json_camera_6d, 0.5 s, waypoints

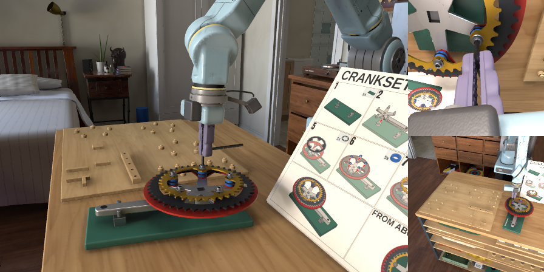R 4 25 659, -5 97 23, -48 -22 85, 4. Base. Camera 1156, 1 -96 -29
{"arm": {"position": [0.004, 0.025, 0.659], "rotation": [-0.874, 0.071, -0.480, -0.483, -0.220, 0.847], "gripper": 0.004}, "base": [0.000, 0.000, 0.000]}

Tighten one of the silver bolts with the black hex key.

{"arm": {"position": [0.002, 0.027, 0.653], "rotation": [-0.994, -0.053, 0.097, 0.108, -0.288, 0.951], "gripper": 0.000}, "base": [0.000, 0.000, 0.000]}
